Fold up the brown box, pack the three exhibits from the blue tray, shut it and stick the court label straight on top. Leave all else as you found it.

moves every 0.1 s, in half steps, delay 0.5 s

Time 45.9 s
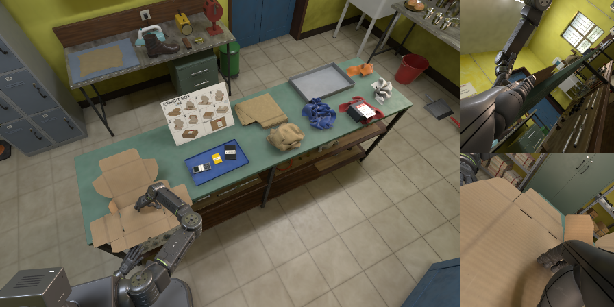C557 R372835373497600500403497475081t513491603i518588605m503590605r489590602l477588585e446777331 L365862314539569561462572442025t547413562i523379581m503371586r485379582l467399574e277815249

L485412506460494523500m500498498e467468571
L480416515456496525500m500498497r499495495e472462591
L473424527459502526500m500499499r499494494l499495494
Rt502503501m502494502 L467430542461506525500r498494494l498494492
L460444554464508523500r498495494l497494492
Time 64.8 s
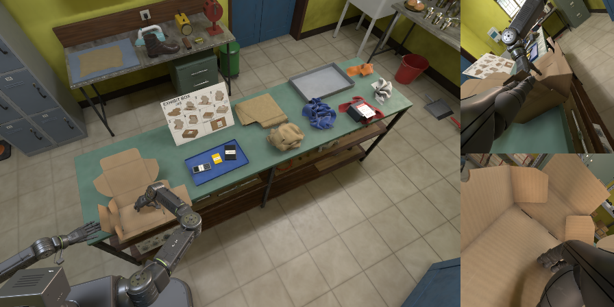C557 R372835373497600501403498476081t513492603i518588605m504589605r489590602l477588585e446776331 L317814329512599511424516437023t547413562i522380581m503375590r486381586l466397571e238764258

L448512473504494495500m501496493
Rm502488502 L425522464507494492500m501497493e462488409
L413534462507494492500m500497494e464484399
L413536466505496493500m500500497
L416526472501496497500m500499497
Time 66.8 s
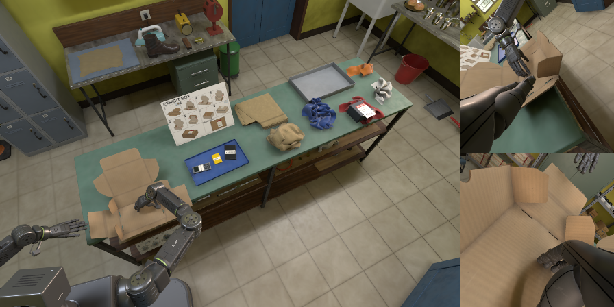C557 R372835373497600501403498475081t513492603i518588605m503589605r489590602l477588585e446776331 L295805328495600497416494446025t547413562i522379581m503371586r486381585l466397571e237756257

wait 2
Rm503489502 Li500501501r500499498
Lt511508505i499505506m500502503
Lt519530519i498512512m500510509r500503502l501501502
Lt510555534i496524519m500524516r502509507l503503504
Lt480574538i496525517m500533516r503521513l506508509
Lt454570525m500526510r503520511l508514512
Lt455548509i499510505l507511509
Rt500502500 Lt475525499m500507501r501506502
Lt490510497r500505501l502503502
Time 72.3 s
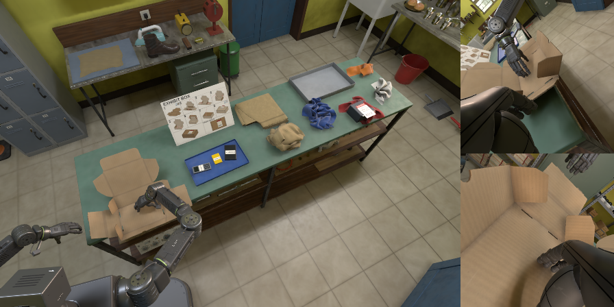C557 R372835373497600501403498476081t513492603i518588605m504590605r489590602l477588585e446776331 L295805328494600497416493446081t513511603i518412605m503410606r489410602l477412585e237756257

hold
Rm503488502
hold
hold
hold
hold
hold
hold
hold
hold
hold
hold
hold
Rm502488503
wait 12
Rm503487502
hold
hold
hold
hold
R511490495 L523496513500498500500
R515458494 L542494525501498497500
R518422495t499499501m502489502 L563492535503496496500
R519400497499500498500t500501502i500498500m499501499r500496500l500497502e527452504 L570490536504496494500e518506561
R522410500500504500500t500498501i501500500m498509498r500498500l500499501e528456501 L568490532506496495500
R529430503499508503500t500501500i500499500m498507498r500497500l500498501 L564490532506496495500
R537454510498512505500 L568492535505496493500
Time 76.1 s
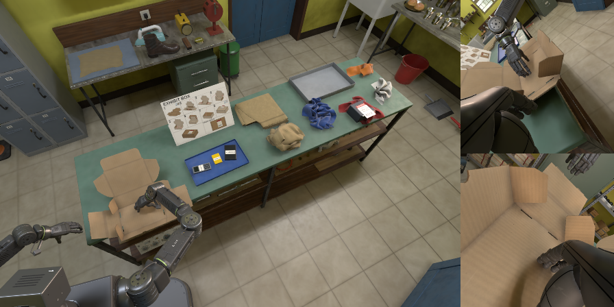C557 R372834373498600500403499475080t513493603i518588605m505584606r489590602l477588585e447776331 L297805329494600497416494445081t513511603i518412605m503410606r489410602l477412585e237756258

R547470516498516505500t500504501i499500500m499498500r500497500l500498501 L577490544505496493500
R553480520499518507500t500505501i500502499m499499500r500496500l500499501 L589490551505494493500
R558484522499520507500t500512502i500498500m500497500r500494500l500497501 L598488555507494492500
R561486523498522510500t500504500i500499499m500496500 L604490557507494492500e558506587
R559486523500522509500t500502499i500498499m500495500r500495500 L605494556e567508587
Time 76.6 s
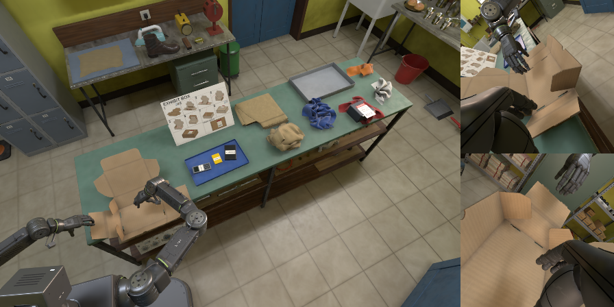C557 R377817373499600500403499478079t513493604i518584606m504585605r489587602l477585587e453768331 L311803337498600499418498443081t513511603i518412605m503410606r489410602l477412585e241758270

R559486523500522509500t500500499i500498498m500495500l500498501 L603506555504502498500e576508587
R558488524499522507500t500504500i500504499m500498500 L599516552501506502500
R556490525499522507500t500502500i501507498m500498500r500498500l500497502 L590522548499508503500
R554494531499520507500t500502500i501502499m500496500r500497500l500497502 L577524541498506505500
R551502539500520504500i500494499r500497500 L566524536498506505500
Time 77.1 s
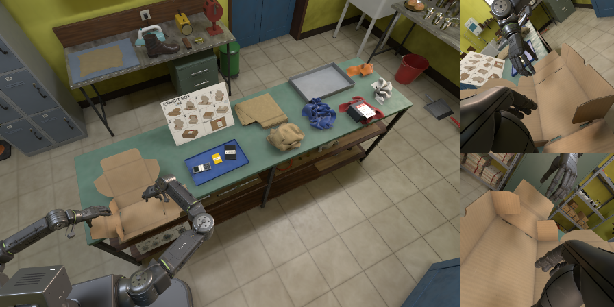C557 R389813378493600500401493492066t513502605i517579607m503581605r489581602l477581589e461766326 L331801348503600502420504440081t513511603i518412605m503410606r489410602l477412585e250761286

R551510550499522503500t500505500i500499500m500499500 L556528530499506503500
R549514560501522502500t500517499i500495501m500496500 L544538525499506503500
R547520566500522500500t499500500i500497500m500499500 L532550518
R543524570502522499500t500495500i500498499 L519560511
R538526573501520497500t500491500i500500499m500501500 L510566506
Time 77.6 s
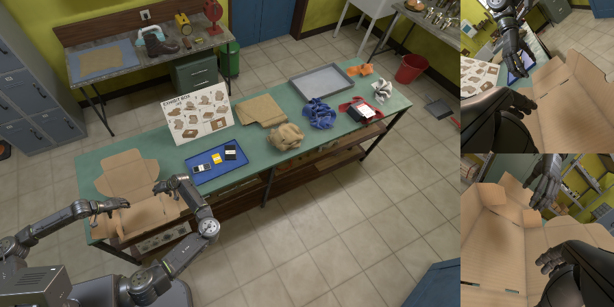C557 R401811384487599501401487508062t513504605i518581606m503576605r489576602l477577591e467764321 L351805359502600501418502443081t513511603i518412605m503410606r489410602l477412585e267762303

R521530570501518497500i500499500m500501500e444510540 L504566503
R502534569502516495500i500498500e431508549 L501566502
R480540571501514493500 L500570500
R467542571500512491500 L500570500
R462538558500510491500 L500560500
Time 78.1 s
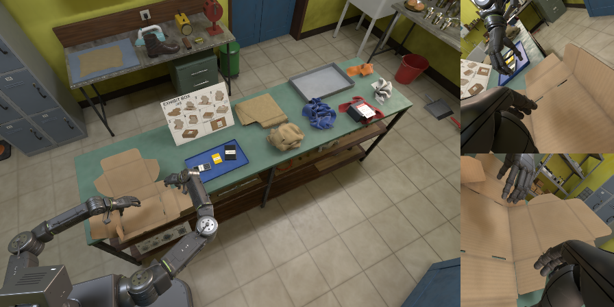C557 R412815398486599502404486524055t513507605i518576605m503573605r489575602l477575592e464766323 L359815364500600500416500446081t513511603i518412605m503410606r489410602l477412585e278767308

R465530536 L498544501e512516498
R463524512501502493500 L499528498
R460526492501498493500 L501520497
R457528482499496494500 L500516496
R455528478500496496500 L498516496
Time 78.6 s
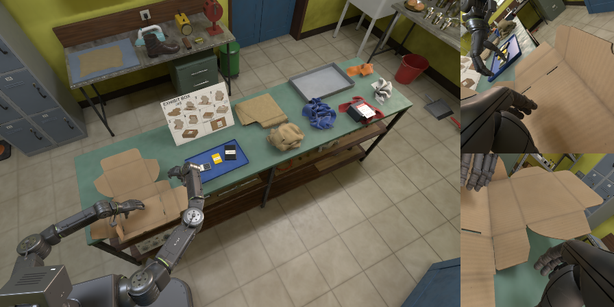C557 R411824414489599503407489534057t513505605i518574605m503574605r489575602l477575592e448769334 L359830365500600500416500446081t513511603i518412605m503410606r489410602l477412585e281774307

R466522482499496498500 L496518497
R482516482501496502500 L497518499
R502510477502496508500 L499518498
R518504468504496512500
R521490458506494515500 Lt499499500
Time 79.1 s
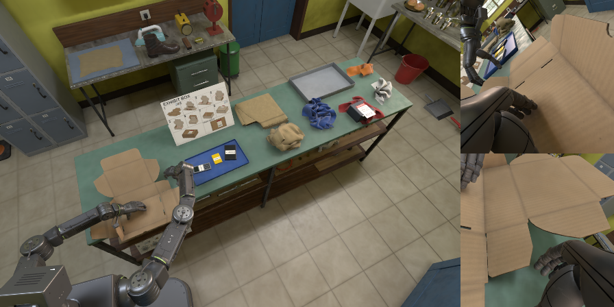C557 R404829416493600502406493535057t513505605i518574605m503574605r489575602l477575592e436770338 L360835365500600500416501445081t513511603i518412605m503411605r489410602l477412585e283777307

R516478449504492516500
R507468440505492518500e582498458 Lm500500502
R495462433504490516500i501497501
R480460431i501498500 Lt499498501
R470462432500496504500i501498500
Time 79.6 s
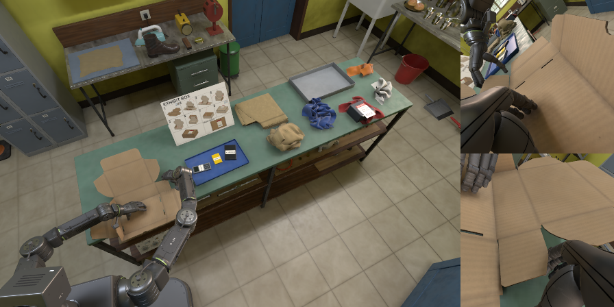C557 R401832411490599504406489532058t513505605i517576605m503574605r489575602l477575592e440774335 L360835365502600502416503445081t513512603i518412605m504410604r489410602l477412585e283778306

R457472439498504501500 Lt499497501
R445478445498512501500 Lm500498503
R430488451499532498500m502505500 Lt499496501m501493503
R420498454501550497500i502500500m502507499 Lm502487502
R420508463504562498500m502507499e504496498 Lm502481500
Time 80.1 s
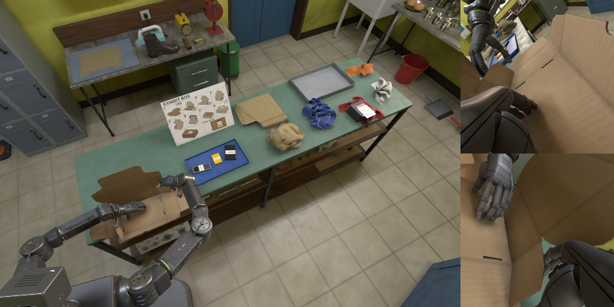C557 R400825398480598506406479526056t513505605i517573605m503574605r489575602l477575592e457773326 L360835365502600502416503445081t513512603i518412605m503411604r489410602l477412585e282778306

R425520473503568501500i501501500m501503500 Lm502479499
R431526488500572500500i501502500m500499500 Lt500501499m503478498
R438528503495574496500 Lm503477498
R454520510495562496500i500503500 Lt501501499m503477497
R473510509496538497500 Lt502499500
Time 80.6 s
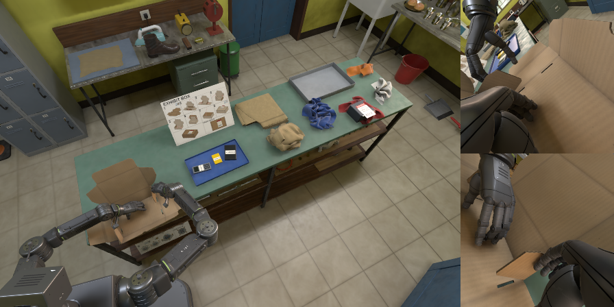C557 R391824389483598508412481544056t513505605i517572605m503573605r489575602l477575592e465769322 L359835365502600503417503445079t512509604i518412605m502423606r489410602l477412585e282778306

R503496501503498501500 Lt503496502m500496499
R531480495509458504500 Lt503495502m499500501
R553472498510432506500i499501500 Lt503494502m499503501
R564470505505426506500 Lt504495501m499506502
R564470519503428505500 Lm499508502
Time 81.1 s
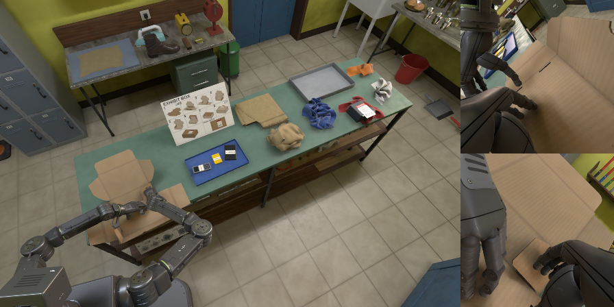C557 R377829387491599512446485583057t513505605i519573605m504575605r489575602l477575592e458778323 L360836365500600501416501445081t511511602i517412605m505397603r489410602l477412585e283778307

R567474530502428504500i500499500 Lm498509502
R570478540501426502500 Lt505495501m498511502
R563482539500436500500 Li501498499m498512502
R546486533499452498500 Lm499514503
R529478517499464494500 Lt505495501m499517502
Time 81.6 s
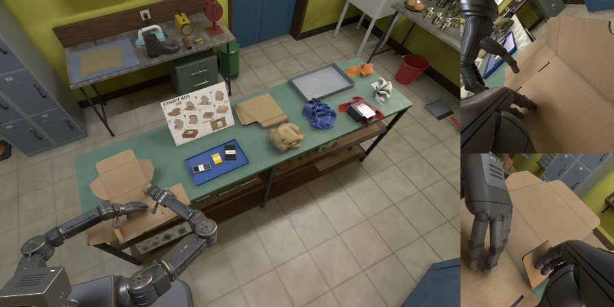C557 R384826386486598511421482559058t513505605i517575605m504575605r489575602l477575592e464771322 L360836365500600501416500446081t511511602i517411604m505397603r489410602l477412585e283777307

R519466502500470491500 Lt505496501i501498499m500517502
R513446486499470489500e495468516 Lm500518503
R512434476499468485500i500499500m500499500r500499500e501454515 Lt505495501i501497499m500516503
R503436476497468486500 Lm500516504
R494446483495472487500t500501500r500499500l499500500 Lm500517503
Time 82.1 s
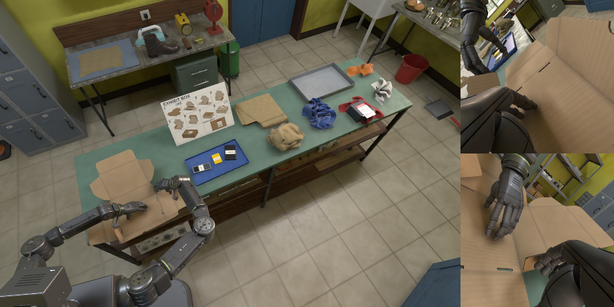C557 R397822393483598503403482519057t513505605i517574605m504575605r489575602l477575592e461770325 L360836365500600501416501446081t512511602i517412605m503402603r489410602l477412585e283777307

R471458492490474485500t500504500i500498500m500499500r500498500l500499500e455474539 Li501497499m501517504
R448466504482474482500t500501500i500499500r500499500l500499500e421468556 Lt505496501i500499499m501518503
R433472510479472481500t500501500r500497500l500498500e400452563 Li499501500m501518503
R430474509480474483500t500512499i500493500m500496500l499500499e391428563 Lm501519503
R450478508486482487500t500502500i500497500m500497500l499502499e413432545
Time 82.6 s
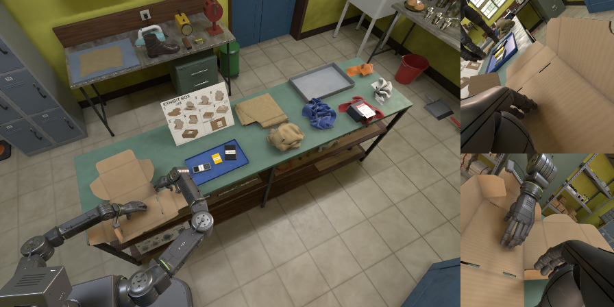C557 R400811390491600500401491496056t513505605i517574605m504574605r489574602l477575592e460763328 L360835365501600501416501446081t513510602i518411604m503407604r489410602l477412585e283778307

Rt500510499i500494500m500496500r500499500l499503499e449454524 Lt503496501m501519503
Rt500496500i500501500m500499500 Lm501520503
Lt502496501
Lm501521503
hold
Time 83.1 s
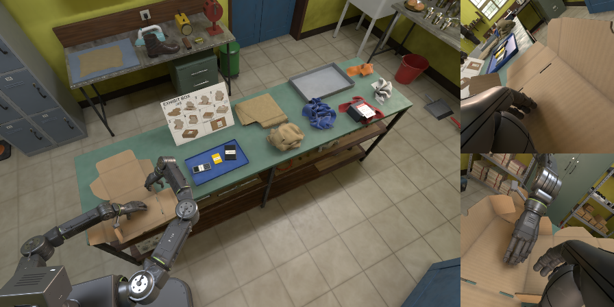C557 R389804391503599486403500477046t513512604i517569605m504571605r489571602l478569593e445755338 L360835366501600502416502446081t514510602i518411604m503408604r489410602l477412585e283777307

Ri500501500 Lm501521503
Lt501496501
R497500499 Lm501522502
hold
Lm501523502
Lt500495501
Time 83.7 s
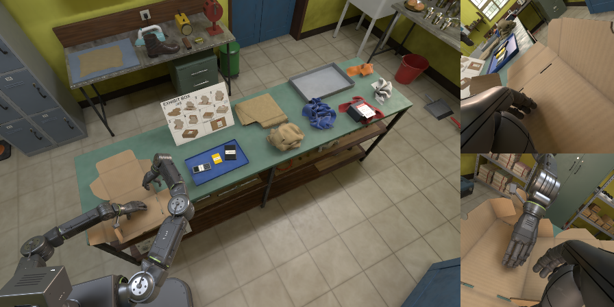C557 R388803391506599485403502475048t513509604i517569605m504570605r489571602l478569593e439749341 L360835366502600502416503446081t514510603i518411604m503408605r489410602l477412585e283778307

hold
Lm501523502
hold
Lm501524501
Lt500496501
hold
Lt499496501
hold
Lt499495501m501522502
hold
Lm502521502
hold
hold
hold
Lm501520502
hold
Lt498496501
hold
hold
hold
Lm501519503
hold
Lm501518502
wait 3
Lm501517501
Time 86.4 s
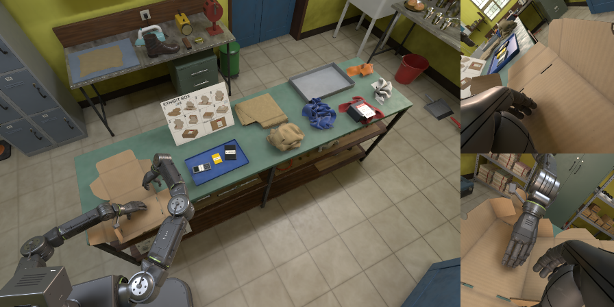C557 R388803391506599485403502475048t513509604i517570605m504570605r489571602l478569593e439749341 L360835366502600502416503445081t513509603i518411604m503412606r489410602l477412585e283778307

hold
hold
hold
Lm501516502
hold
hold
Lm501515502
hold
hold
hold
hold
hold
Lm502514502
hold
hold
hold
Lm501514502
hold
Lm501513502
hold
hold
hold
hold
hold
Lm501512502
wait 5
Lt499497500
hold
Lm501512502
Lt499497501m501512502
hold
hold
hold
hold
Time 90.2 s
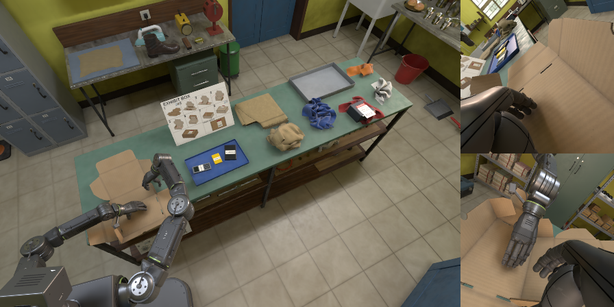C557 R388803391506599485403502475048t513509604i517570605m504570605r489571602l478569593e439749341 L360835365502600502416502445081t513508603i518411604m503410605r489410602l477412585e283778307

Lm501511502
hold
hold
Lt499498500
hold
hold
hold
hold
hold
hold
hold
hold
hold
Lt500498500
hold
Lm501511503
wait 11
Lm500511502
hold
hold
hold
Lm501511502
hold
hold
hold
hold
hold
hold
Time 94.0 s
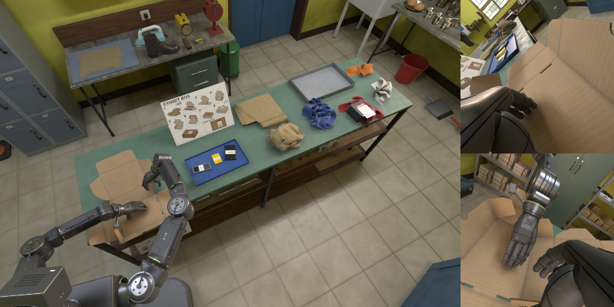C557 R388803391506599485403502475048t513509604i517570605m504570605r489571602l478569593e439749341 L360835365502600502416503445081t513508603i518411604m503410605r489410602l477412585e283778307

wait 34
Lm501512502
hold
hold
hold
hold
hold
Lm500512502
hold
hold
hold
hold
hold
hold
hold
hold
Lt501498501
Lm501511502
hold
Lm501511502
hold
hold
hold
hold
hold
R488508504505500502500t500502500i500499500m500499500r500499500l499505498
R480518510511500503500t500504500i500498500r500494500l499500499
R477530512513498503500t501515499i500493500m500496500l499497499
R480540510511498503500t500504500i500496500m500496500r500496500l499501499 Lm501510502
R487556505t500502500i500495500m500495500r500496500l500497498
R494570501t499500500i500496500m500495500r500496500l500501499
R498572501t500499500i500498500m500498500l500497499 Lm501510503
R499564498t500508499i500496499m500499500r500496500l500494500
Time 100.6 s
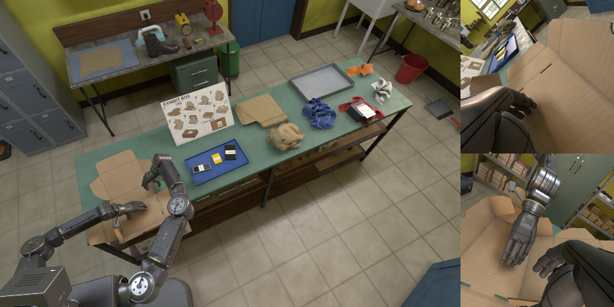C557 R386804392505599487403502475046t513511604i517569605m504569605r489569602l477570593e438750341 L360835366502600502416502445081t513509603i518411604m503411605r489410602l477412585e283778307

R499542498t500500501i500498500m500498500r500498500l500499500
R499522498t500503500i500495500m500495500r500495500l500495500 Lt500498500
Rt500502500r500495500l500495500
Rt500504500i500495500m500495500r500495500l500496500
Rt500504500i500495500m500495500r500495500l500495500
